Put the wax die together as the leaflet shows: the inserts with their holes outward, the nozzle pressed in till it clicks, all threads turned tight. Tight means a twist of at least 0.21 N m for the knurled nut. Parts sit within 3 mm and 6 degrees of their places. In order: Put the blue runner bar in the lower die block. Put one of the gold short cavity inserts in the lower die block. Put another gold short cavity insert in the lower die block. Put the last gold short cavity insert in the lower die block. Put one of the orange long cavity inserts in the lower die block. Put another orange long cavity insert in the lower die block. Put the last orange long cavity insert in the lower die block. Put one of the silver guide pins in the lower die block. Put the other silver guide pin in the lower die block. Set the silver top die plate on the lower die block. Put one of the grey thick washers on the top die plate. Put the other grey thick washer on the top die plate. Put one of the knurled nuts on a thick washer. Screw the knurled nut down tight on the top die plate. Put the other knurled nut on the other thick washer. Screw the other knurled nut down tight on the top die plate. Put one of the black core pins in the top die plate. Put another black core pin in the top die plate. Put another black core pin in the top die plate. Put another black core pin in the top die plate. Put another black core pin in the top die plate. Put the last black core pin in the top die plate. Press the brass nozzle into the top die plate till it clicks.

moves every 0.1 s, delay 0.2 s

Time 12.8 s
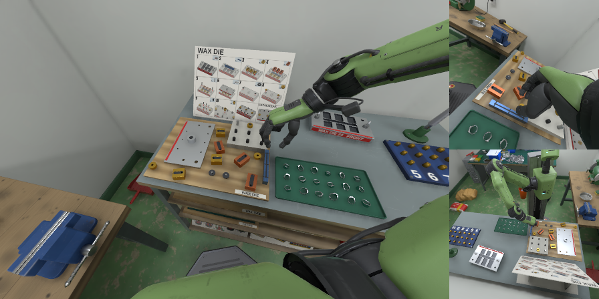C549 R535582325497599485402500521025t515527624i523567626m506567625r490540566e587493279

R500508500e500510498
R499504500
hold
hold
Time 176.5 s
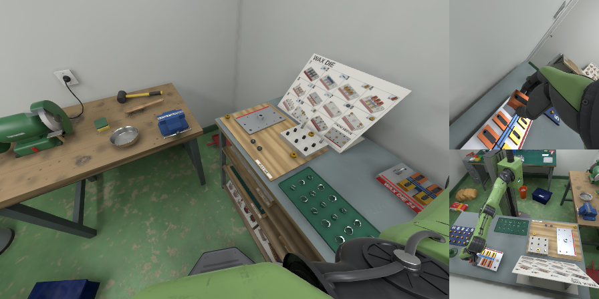C549 R684584299503600499556498417029t515524624i523568625m506568626r490543556e614557274

R502499485504509503500
R501499489503506502500
R500499494501504501500
hold
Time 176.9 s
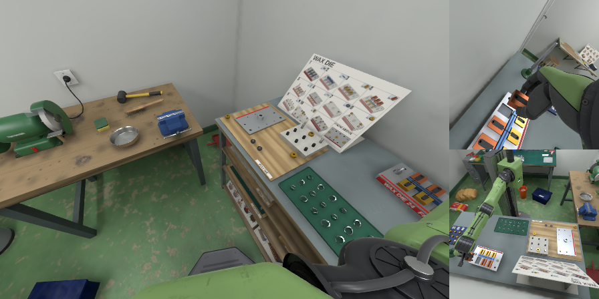C549 R685584292498600506544506410029t515524624i523568625m506568626r490543556e615553272

R499499499
hold
hold
R499501500e500503500
R499508500e500510500
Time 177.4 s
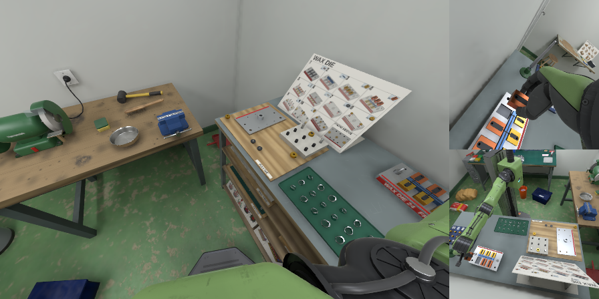C549 R685584292498600506543506410029t515524624i523568625m506568626r490543556e615553272

R499518500e500517500
R500525500e500522501
R500524500e500523501
R499521500e500522500
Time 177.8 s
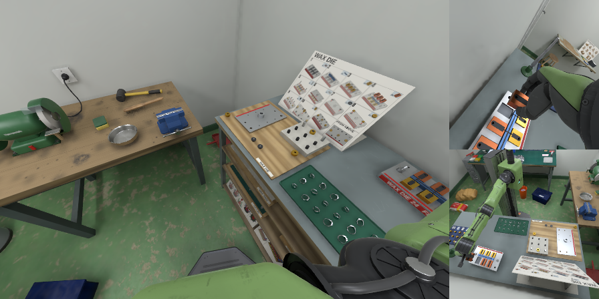C549 R685586292498600506543506410029t515524624i523568625m506568626r490543556e614553272

R498520499e500522500
R498521499e500522500
R499520499e500522499
R499514500e501520498
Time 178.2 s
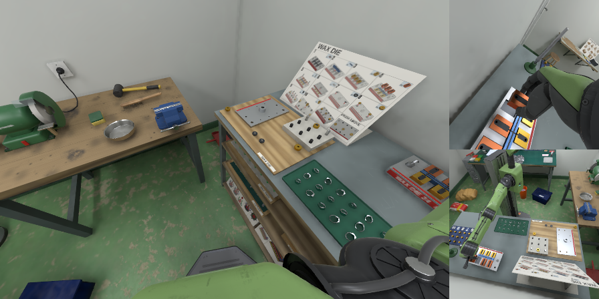C549 R685586292498600506542506410029t515524624i523568625m506568626r490543556e615553272

R499505499e501512499
Re500504499
hold
hold
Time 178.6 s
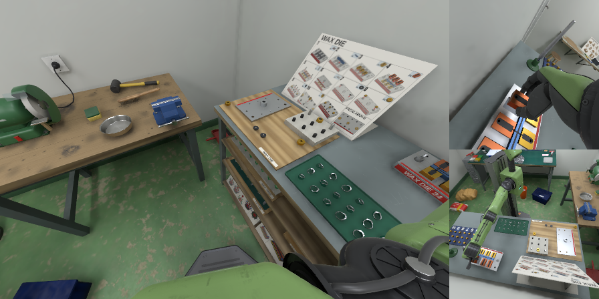C549 R685584291498600506543506410029t515524624i523568625m506568626r490543556e615553272

hold
R499508499499502500500
R499516498497503500500
R499522498496504500500
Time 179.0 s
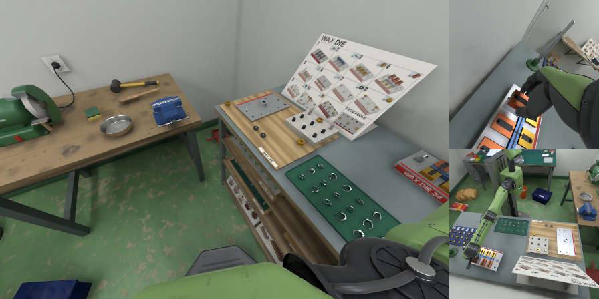C549 R685585291498600506542506409029t515524624i523568625m506568626r490543556e615553272

R500522498497503499500
R500517498498502500500
R499510499
hold
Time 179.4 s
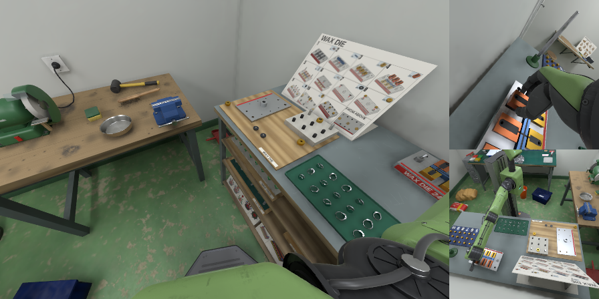C549 R685594291499600502538502408029t515524624i523568625m506568626r490543556e613556274

R499500500
hold
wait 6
R498499499
Re500501500
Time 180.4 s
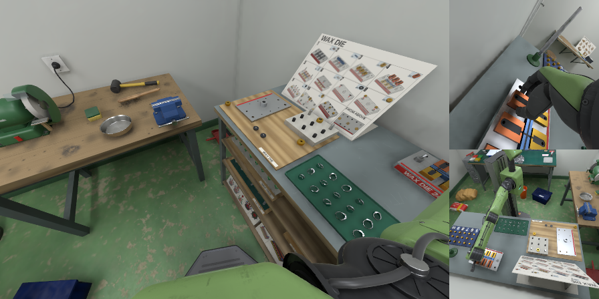C549 R685596291498600501538502407029t515524624i523568625m506568626r490543556e613556274

R499500500499500500500e499499501
R500500500
R499503500t500519495i500492498r500501500
R499504500
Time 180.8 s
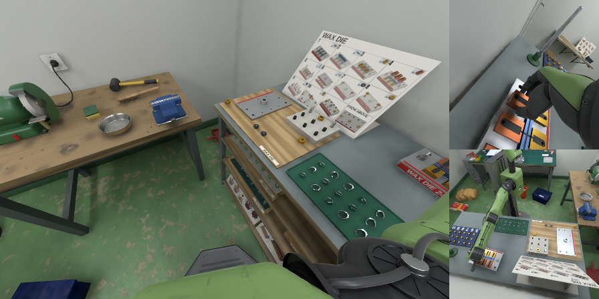C549 R685595290498600501538501407029t515524624i523568625m506568626r490543556e613556274

R499504500
R499504500500500501500
R499503500
R499502500
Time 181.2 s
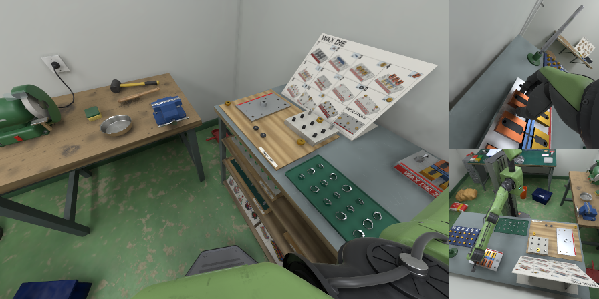C549 R685598290498600500538501407029t515524624i524568625m506568626r490544556e613557275

hold
hold
hold
hold
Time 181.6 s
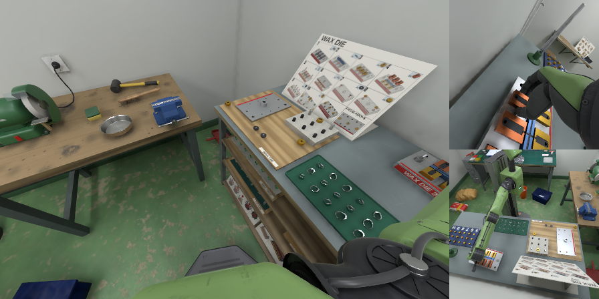C549 R685598290498600500538501407029t515524624i524568625m506568625r490544556e613557275

hold
R500499500500500500500
hold
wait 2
R500500500t501518495i499493498m499491496
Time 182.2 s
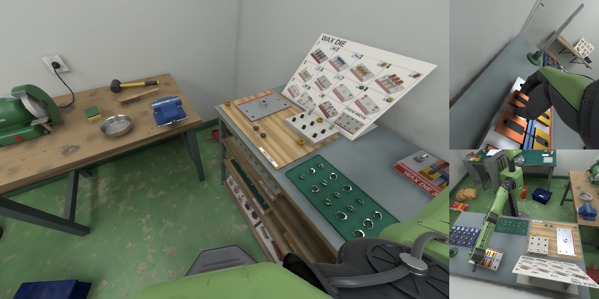C549 R685598290498600500538501407029t514524624i524568625m506568625r490544556e613557275

Rt501508498i500497499m500496498
Rt500499500i500501500m500501500
Rt500498500i500502500m500502500
Rt500497500i500503500m500503500
Rt500497500i500504500m500504500
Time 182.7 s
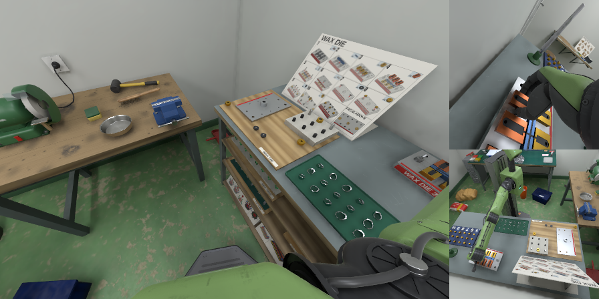C549 R685598290498600500538501407032t515522624i524569625m506569625r490544556e613557275

Rt500497500i500504500
Rt500498500i500504500
hold
Ri500501500
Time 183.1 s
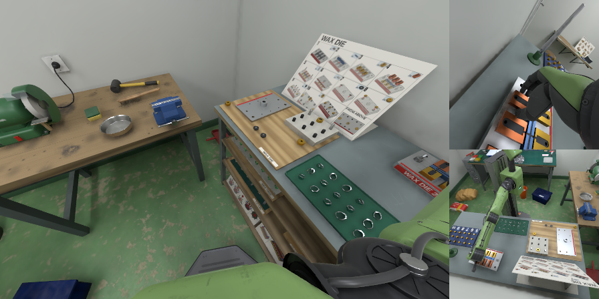C549 R685598290498600500538501407038t515520624i524573625m506573625r490544556e613557275

Ri500499500
hold
hold
Rt500498500
hold
R500501500
R500501501
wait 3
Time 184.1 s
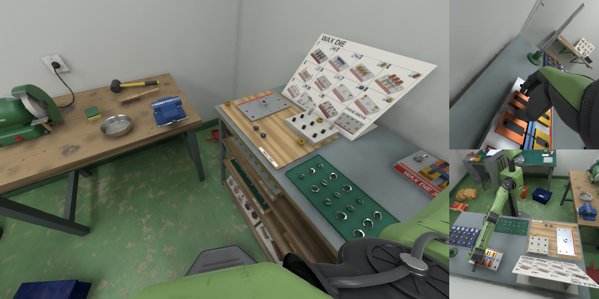C549 R685598290498600500538501407039t514519624i524573625m506573625r490544556e613557275

R500499500
R500493500i500501501m500501501e500492500
R500485500e500483500
R500477500t500500501m500501500r500499502e500476500
R499473500t500501500r500498505e500475500
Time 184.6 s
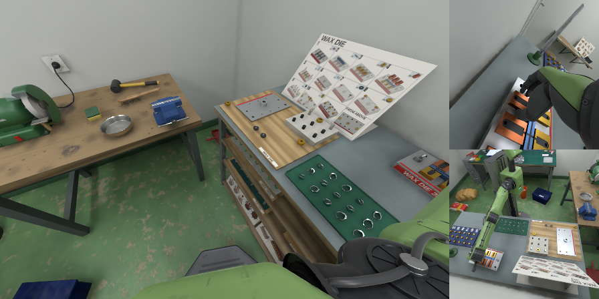C549 R685598290498600500538501407040t514518624i524574625m506574626r490544556e613556275

R500470500r500497507e501474499
R500472500r500498507e501475499
R500474500r500499505e500476499
R500475500e500476500
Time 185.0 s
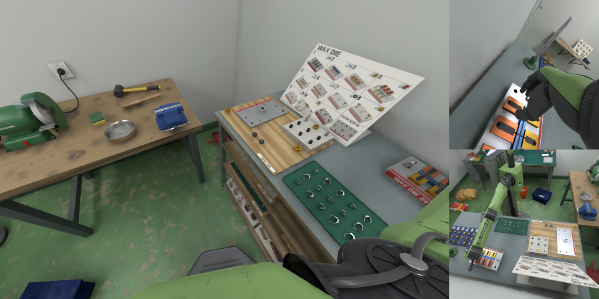C549 R685597290498600500538501407040t514519624i524574626m506574626r490541562e613555275

R500475500e500476500
R500476500r500500501e500476500
R500476500e500476500
R500476500e500476500
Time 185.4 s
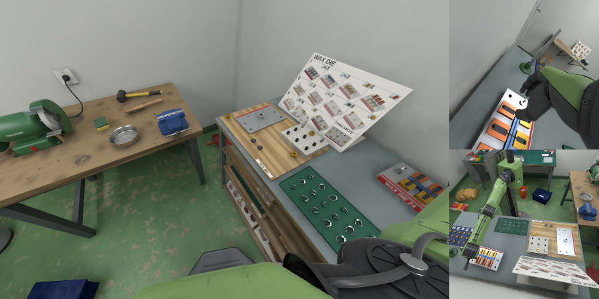C549 R685597290498600500538501407040t515519624i524574626m506574626r490540565e613555274

R500479500e500477501
R500485500e499480501
R500493500
hold
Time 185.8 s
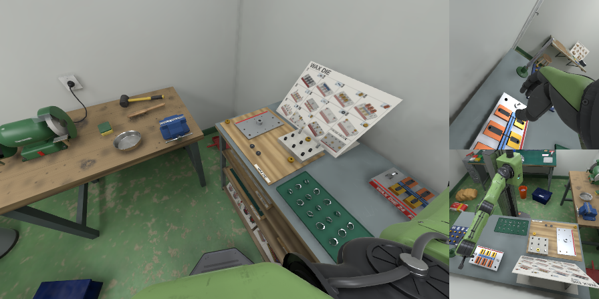C549 R685598290498600500538501407040t515519624i524574626m506574626r490540566e613556275

hold
hold
hold
R497499508500497500500
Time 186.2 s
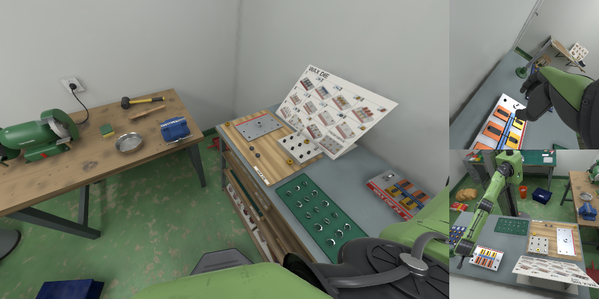C549 R685599290498600500538501407040t515519624i524574626m506574626r490540566e613557275

R494500516499493501500
R489501525498489501500
R487502530497486501500
R483503534496483501500
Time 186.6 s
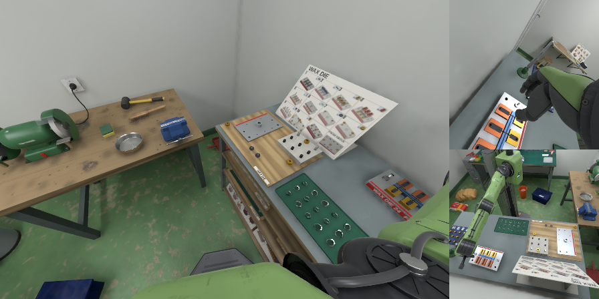C549 R684599295497600499543501410040t515519624i524574626m506574626r490540566e612559277

R480503536496481501500
R478504537496481501500
R477505536496481501500
R475506535496481501500
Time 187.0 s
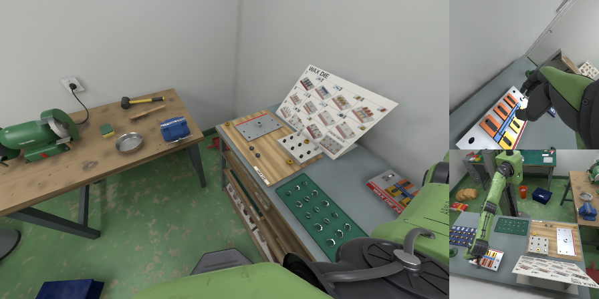C549 R677600308497600493564497423040t515519624i524574626m506574626r490540566e609565280

R474505534497480500500
R473504534498480500500
R472504533498480500500
R470504532498480500500
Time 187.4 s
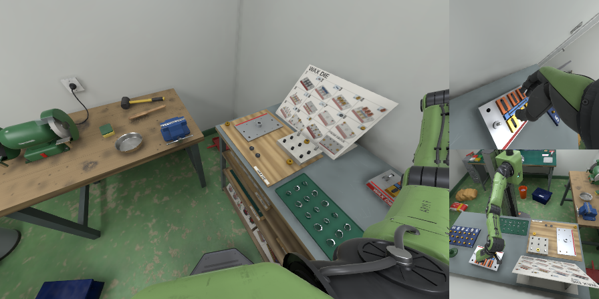C549 R667602322499599487582493444040t515519624i524574626m506574626r490540566e606573282

R468504531499480500500
R466503531500481500500
R464502531501481500500
R462500531501480501500
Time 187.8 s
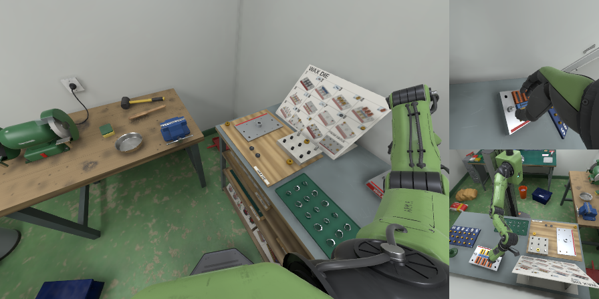C549 R655604335504599485595492469040t515519624i524574626m506574626r490540566e602579284

R460499532502480502500
R458498532503480502500
R457499532503481503500
R458500533503481503500
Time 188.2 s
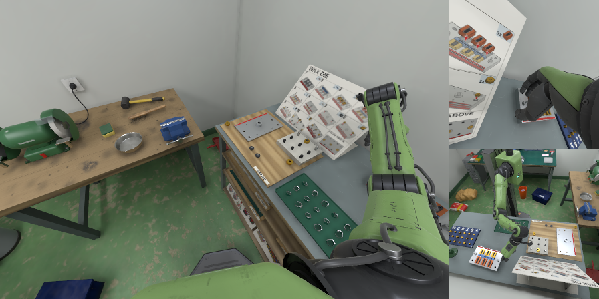C549 R639604348506599488600493496040t515519624i524574626m506574626r490540566e597585287

R459501534503481504500
R459504534503480503500
R460508534503480503500
R460514534503481503500
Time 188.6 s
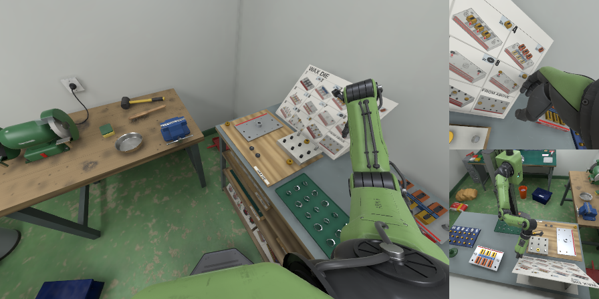C549 R623605362504600494597497524040t515519624i524574626m506574626r490540566e589590292

R462519534502481503500
R463524533502481502500
R464526531501482502500
R468526526501484502500
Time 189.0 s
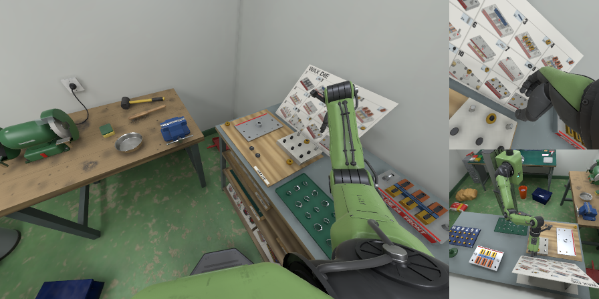C549 R607611376502600498587499549040t515519624i524574626m506574626r490540566e579594297

R474522521501487501500
R481517514501491500500
R486512509501494500500
R492506505501497500500
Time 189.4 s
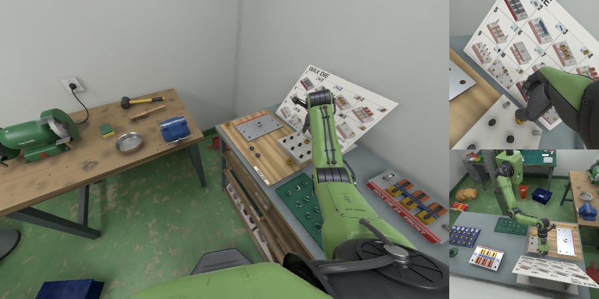C549 R595621386500600499575500566040t515519624i524574626m506574626r490540566e572598300

R497502502
hold
hold
R500502499t500508501i500494500m500495500
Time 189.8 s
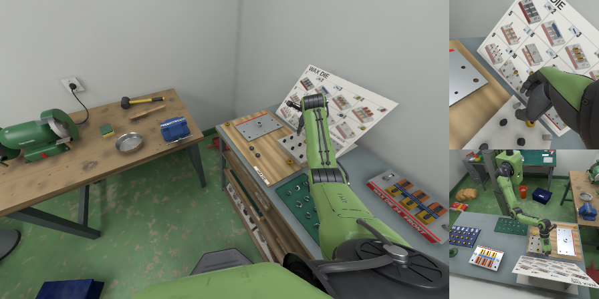C549 R592623387500600500572500569040t515519624i524574626m506574626r490540566e571599300

R500506499t500510501
R500511499t500505500i500493500m500495500
R499513500t501505500i500495500m500494500
R499511500t501504499i499497499m500498499
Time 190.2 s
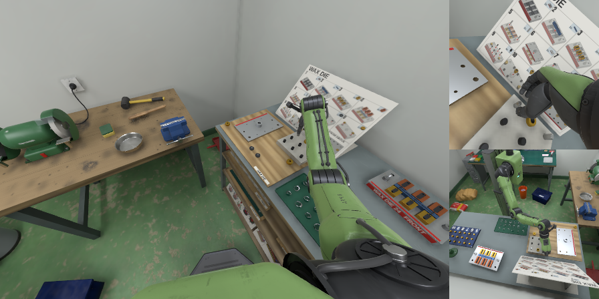C549 R593625387500600500572500569027t515527625i524568626m506569626r490540566e571599299

R500508500t501510497i499496498m500496498r500500498
R500504500500500500500t500501500i500499500m500498500r500499500
Rr500500501
Rr500500501
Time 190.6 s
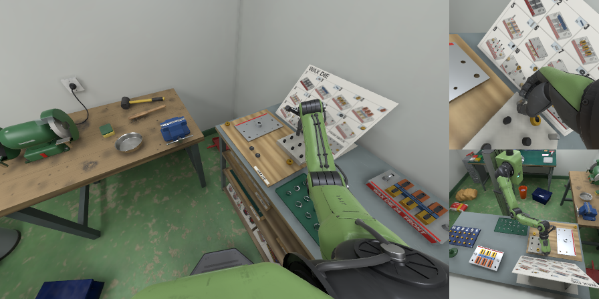C549 R592629387500600500572500569016t516533623i523564625m506565624r490540565e570600298

hold
Rt500504500i500495500m500496500
Rt500506500i500494500m500495500
Ri500494500m500495500
Rt500505500i500494500m500495500
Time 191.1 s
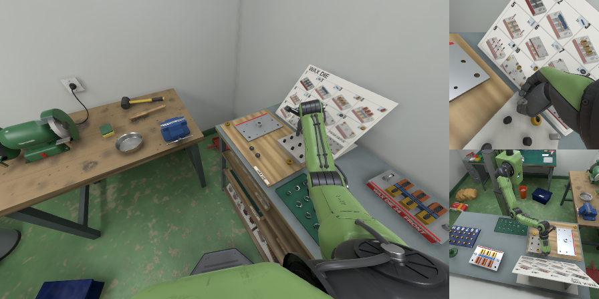C549 R592629387500600500572500570016t515531625i524562626m506563625r490540566e570601298

Rt500505500i500494500m500495500
Rt500500499i500493500m500495500
Rt500502499i500496499m500499499
Rt501509497i499496498m500497498r500500499
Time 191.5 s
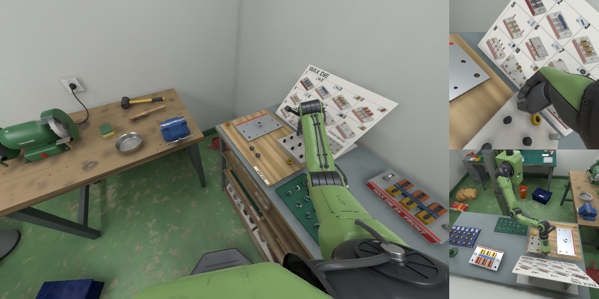C549 R592629387500600500572500569005t515536625i524555626m506557626r490540566e570600298

Rt502517495i498496497m500495497r500500497
Rt502518494i498495497m499494497
Rt502516495m499493497r500500497
Rr500500497
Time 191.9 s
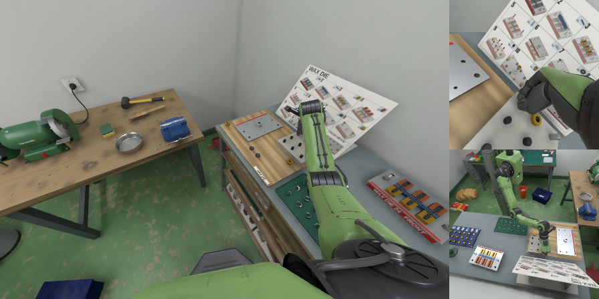C549 R592629387500600500572500569003t515537624i524554625m507556625r490540564e570601298

Ri498493498
Rt501517493i498492497m500492496r500500497
Rr500501497
R501498500t501517494
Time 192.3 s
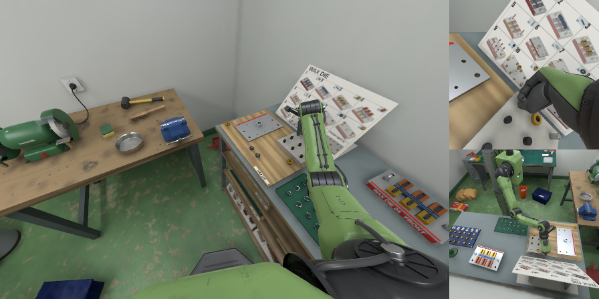C549 R592629387500600500572500570002t515538624i524554625m506556625r490540561e570601298

R501489500r500501497
R500478500
R499466499500501500500
R498463495500502500500r500501499
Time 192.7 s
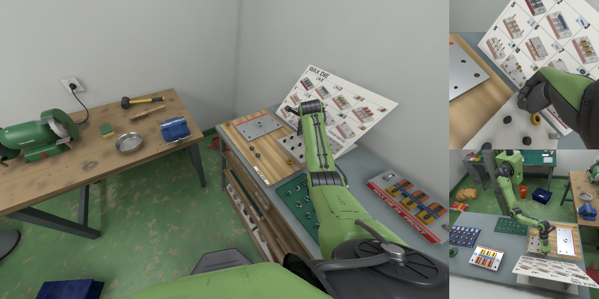C549 R592626387500600500572500569001t515538624i524553625m506556625r490541557e571599299

R495468487500503500500
R492480479500504500500
R492491478499503499500
R494498482499502499500
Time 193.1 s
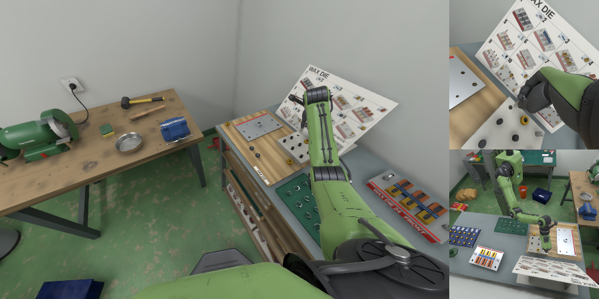C549 R591613384500600500574500567001t515538624i524554625m506556625r490542556e572598299

R496501490
hold
hold
hold
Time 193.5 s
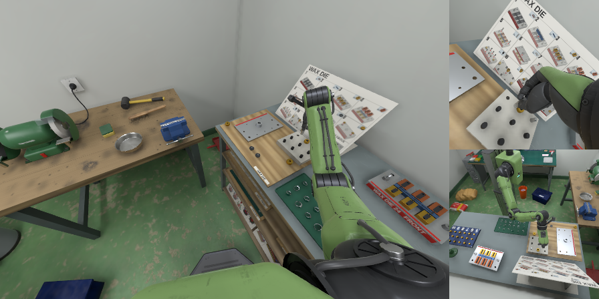C549 R589612378501600500576499565001t515538624i524554625m506556625r490542556e574600297

B500500497
B500500487
B500500471
R501499499 B500500455
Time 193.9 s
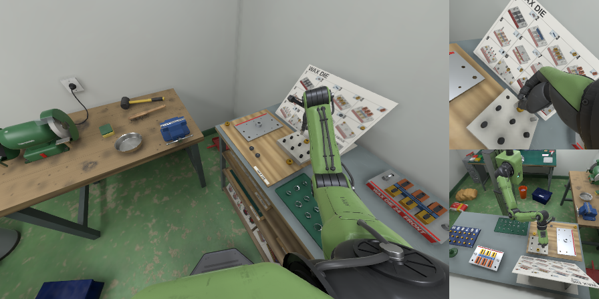C549 R589612378501600499576499565001t515538624i524554625m506556625r490542556e574600297

R502499499 B500500442
R502500499500501500500 B500500433
B500500426
B500500423
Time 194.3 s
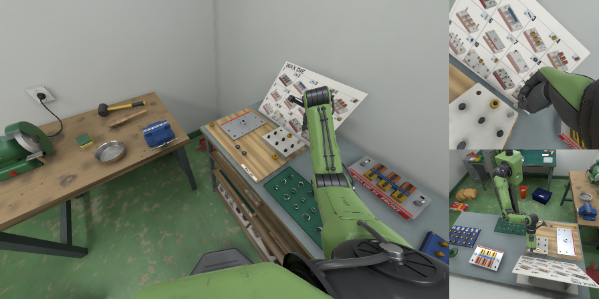C549 R589612377501600499576499565001t515538624i524554625m506556625r490542556e574600297

B500500423
B500500427
B500500434
R499499500 B500500444
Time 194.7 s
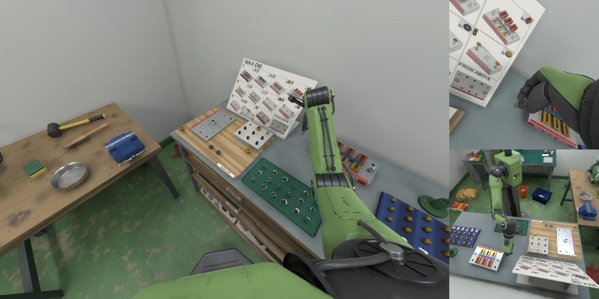C549 R589612377501600499576499564001t515538624i524554625m506556625r490542556e574600297

B500500457
B500500472
R498500500 B500500487
R498500501
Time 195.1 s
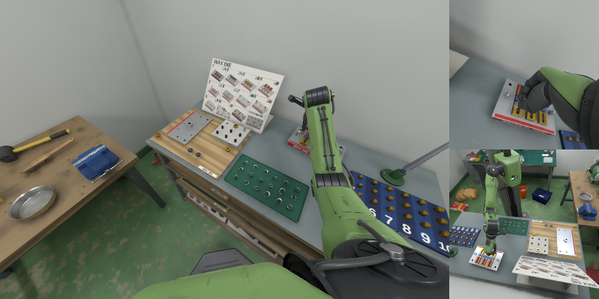C549 R589612378501600500576500565001t515538624i524554625m506556625r490542556e573600297

hold
hold
R500499500500500500500
hold
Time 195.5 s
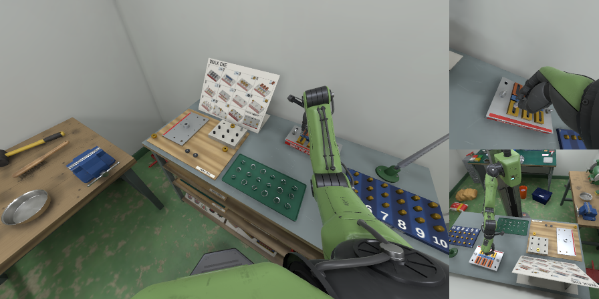C549 R589612378501600500576500565001t515538624i524554625m506556625r490542556e573600297

hold
hold
R502500508500499500500
R504499516500497500500
R506499524500495501500
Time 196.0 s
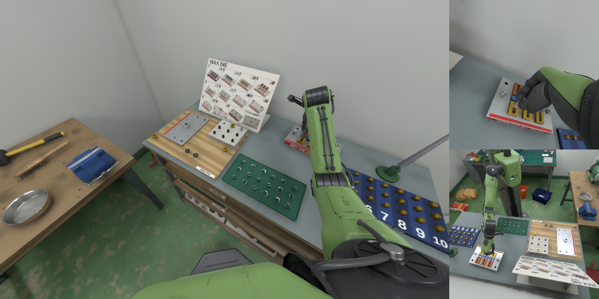C549 R589612378501600499576500565001t515538624i524554625m506556625r490542556e573599297

R507500529500494500500
R508500532500492500500
R508499532500492500500
R507499529501493500500
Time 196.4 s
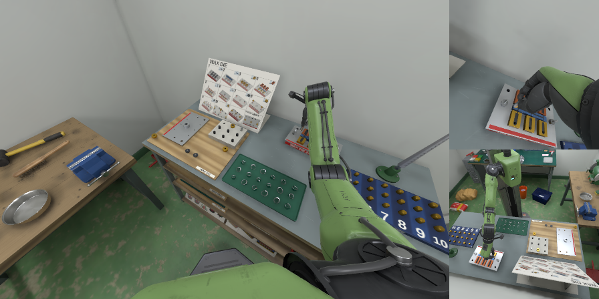C549 R592612388500600499571501570001t515538624i524554625m506556625r490542556e570593304

R505499523501494500500
R504499516501495499500
R503499511501497499500
hold
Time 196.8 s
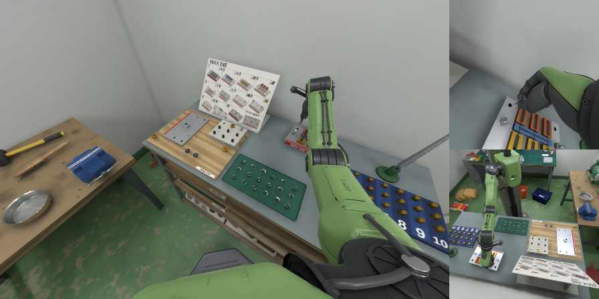C549 R594612399500600499564501577001t515538624i524554625m506556625r490542556e568584311

hold
hold
R501508499502501499500
R502516498503501499500
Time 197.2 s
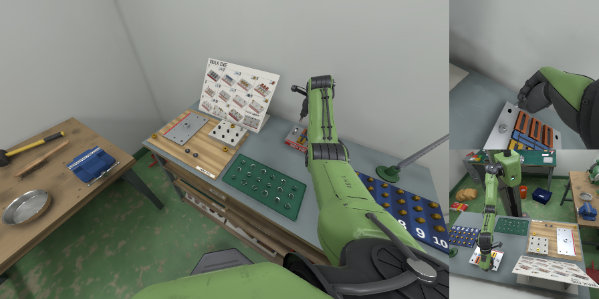C549 R595612401500600500562500578001t515538624i524554625m506556625r490542556e567583311

R502523497503501499500
R502522498
R501518498501500499500
R500511499
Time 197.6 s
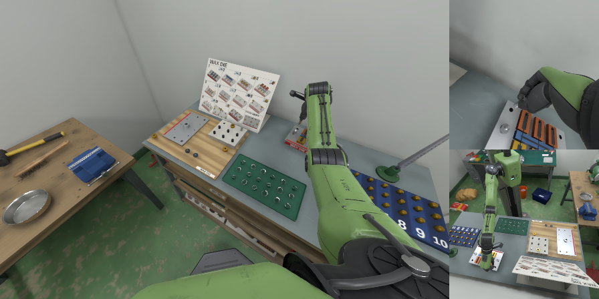C549 R596619400501600503564496577001t515538624i524554625m506556625r490542556e568589308

R499505500
hold
hold
hold
